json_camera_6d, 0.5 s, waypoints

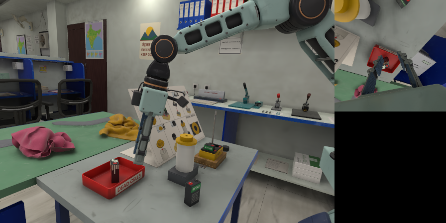R -78 112 530, -25 95 17, 18 22 -96, 50. Base. Camera 337, 6 -98 -21
{"arm": {"position": [-0.078, 0.112, 0.530], "rotation": [0.953, 0.207, 0.222, 0.175, 0.220, -0.960], "gripper": 0.050}, "base": [0.000, 0.000, 0.000]}

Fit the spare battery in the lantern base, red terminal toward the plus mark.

{"arm": {"position": [-0.002, 0.119, 0.500], "rotation": [0.857, 0.319, -0.404, -0.469, 0.161, -0.868], "gripper": 0.053}, "base": [0.000, 0.000, 0.000]}
